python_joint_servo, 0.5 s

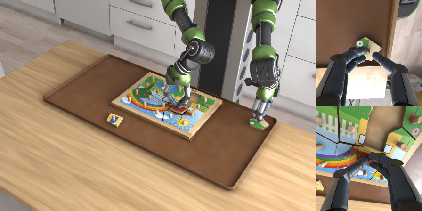R joints -53 7 68 -32 -96 -57, 343 44 52, -2 4 -100, -39 92 4, 1, tips 0 -11 145, 12 8 147, -12 7 146. L joints 24 -18 92 -21 -108 -33, 227 327 47, 0 0 -100, -99 16 0, 13, tips 0 16 145, 12 -15 147, -12 -15 147. Torso joints 779. Base. Camera 1420 594 963, -68 -40 -61, -53 85 4
right.servo_j([-0.929, 0.115, 1.195, -0.553, -1.669, -0.994])
right.gripper.move(0.001)
right.move_thumb(0.000, -0.011, 0.145)
right.move_index(0.012, 0.008, 0.147)
right.move_middle(-0.012, 0.007, 0.146)
left.servo_j([0.413, -0.320, 1.605, -0.371, -1.877, -0.575])
left.gripper.move(0.013)
left.move_thumb(0.000, 0.016, 0.145)
left.move_index(0.012, -0.015, 0.147)
left.move_middle(-0.012, -0.015, 0.147)
torso.move(0.779)
base.move(0.000, 0.000, 0.000)

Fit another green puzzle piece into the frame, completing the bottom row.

right.servo_j([-0.929, 0.125, 1.151, -0.551, -1.642, -0.974])
right.gripper.move(0.000)
right.move_thumb(0.000, -0.009, 0.145)
right.move_index(0.012, 0.005, 0.146)
right.move_middle(-0.012, 0.006, 0.146)
left.servo_j([0.410, -0.304, 1.550, -0.365, -1.841, -0.557])
left.gripper.move(0.000)
left.move_thumb(0.000, 0.007, 0.146)
left.move_index(0.012, -0.006, 0.147)
left.move_middle(-0.012, -0.004, 0.147)
